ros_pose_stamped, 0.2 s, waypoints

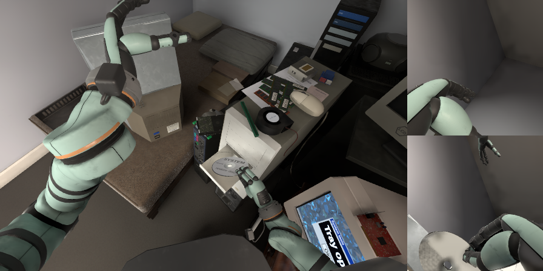R 348 -184 794, 87 27 -41, 40 12 91, 0, tips 13 36 104, 17 45 105, 4 44 105. L 448 -19 1207, 51 -85 12, -81 -52 -27, 81, tips 13 10 103, 18 -89 104, 3 -89 105. Camera 142 -16 1340, 55 -13 -83, -19 -98 3
right_pose: {position: {x: 0.3476, y: -0.1844, z: 0.7942}, orientation: {x: 0.501, y: 0.676, z: 0.436, w: 0.319}}
right_gripper: {position: 0.0000}
right_thumb: {thumb_x: 0.0134, thumb_y: 0.0356, thumb_z: 0.1038}
right_index: {index_x: 0.0174, index_y: 0.0452, index_z: 0.1049}
right_middle: {middle_x: 0.0041, middle_y: 0.0440, middle_z: 0.1052}
left_pose: {position: {x: 0.4484, y: -0.0187, z: 1.2071}, orientation: {x: 0.527, y: -0.404, z: 0.694, w: 0.278}}
left_gripper: {position: 0.0806}
left_thumb: {thumb_x: 0.0127, thumb_y: 0.0102, thumb_z: 0.1033}
left_index: {index_x: 0.0178, index_y: -0.0890, index_z: 0.1043}
left_middle: {middle_x: 0.0034, middle_y: -0.0894, middle_z: 0.1053}

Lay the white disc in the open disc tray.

right_pose: {position: {x: 0.3452, y: -0.1892, z: 0.7738}, orientation: {x: 0.502, y: 0.680, z: 0.431, w: 0.317}}
right_thumb: {thumb_x: 0.0139, thumb_y: 0.0443, thumb_z: 0.1004}
right_index: {index_x: 0.0170, index_y: 0.0385, index_z: 0.1021}
right_middle: {middle_x: 0.0041, middle_y: 0.0397, middle_z: 0.1030}
left_pose: {position: {x: 0.4483, y: -0.0188, z: 1.2071}, orientation: {x: 0.527, y: -0.404, z: 0.695, w: 0.278}}
